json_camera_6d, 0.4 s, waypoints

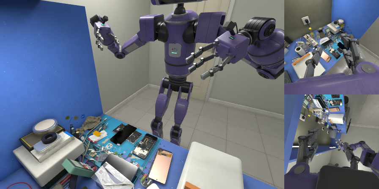R -195 -309 785, 48 78 -41, 82 -23 52, 89. L 210 -95 480, -82 56 8, -37 -63 68, 68. Camera 563, 0 -89 -46
{"right": {"position": [-0.195, -0.309, 0.785], "rotation": [-0.309, 0.587, 0.748, 0.824, -0.228, 0.519], "gripper": 0.089}, "left": {"position": [0.210, -0.095, 0.480], "rotation": [-0.437, -0.530, -0.727, -0.365, -0.634, 0.682], "gripper": 0.068}}

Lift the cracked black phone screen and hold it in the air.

{"right": {"position": [-0.146, -0.227, 0.781], "rotation": [-0.539, 0.580, 0.611, 0.624, -0.212, 0.752], "gripper": 0.089}, "left": {"position": [0.164, -0.041, 0.493], "rotation": [-0.552, -0.508, -0.661, -0.361, -0.570, 0.739], "gripper": 0.060}}
